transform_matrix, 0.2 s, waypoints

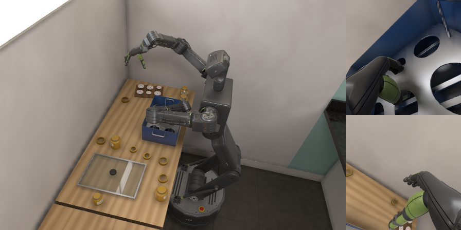R 546 -57 454, 0 0 -100, 100 0 0, 96, tips 15 -12 123, 21 106 124, 4 106 125, -13 107 122, -28 104 102. L 328 -36 41, 14 6 -99, -99 -8 -14, 24, tips 16 -27 122, 24 -68 124, 6 -64 124, -10 -43 56, -22 -41 51. Base. Camera 101 1281 1348, 10 -73 -68, -97 -21 9
right matrix: 0.000 1.000 -0.003 0.546 1.000 0.000 0.000 -0.057 0.000 -0.003 -1.000 0.454; gripper: 0.096; thumb: 0.015 -0.012 0.123; index: 0.021 0.106 0.124; middle: 0.004 0.106 0.125; ring: -0.013 0.107 0.122; little: -0.028 0.104 0.102
left matrix: 0.085 -0.987 0.135 0.328 -0.995 -0.078 0.056 -0.036 -0.044 -0.140 -0.989 0.041; gripper: 0.024; thumb: 0.016 -0.027 0.122; index: 0.024 -0.068 0.124; middle: 0.006 -0.064 0.124; ring: -0.010 -0.043 0.056; little: -0.022 -0.041 0.051
base: 0.000 0.000 0.000

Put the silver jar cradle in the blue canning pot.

right matrix: 0.000 1.000 -0.003 0.546 1.000 0.000 -0.002 -0.057 -0.002 -0.003 -1.000 0.454
left matrix: 0.084 -0.987 0.136 0.327 -0.996 -0.077 0.054 -0.036 -0.043 -0.140 -0.989 0.035; gripper: 0.010; thumb: 0.018 -0.048 0.116; index: 0.022 -0.053 0.121; middle: 0.005 -0.057 0.121; ring: -0.011 -0.042 0.056; little: -0.021 -0.041 0.051
